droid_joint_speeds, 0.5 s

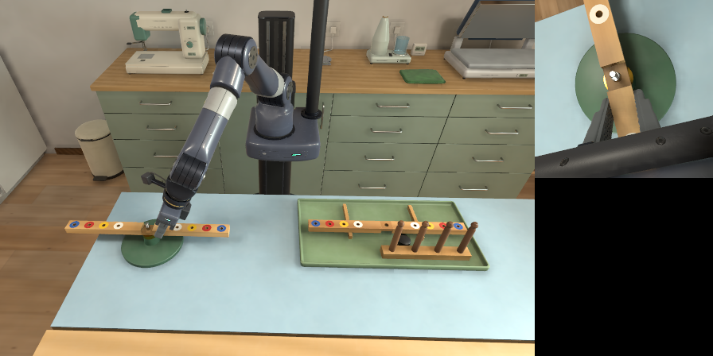R joints 19 57 59 -31 58 86, 611 -292 64, 1 -47 -88, -100 -2 0, 29. Torso joints 511. Base. Camera 1226 27 766, -77 -4 -64, -4 100 -1

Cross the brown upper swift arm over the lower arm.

[0.00, 0.00, 0.00, 0.00, 0.00, 0.00, 0.60, 0.000, 0.000, 0.000, 0.000]
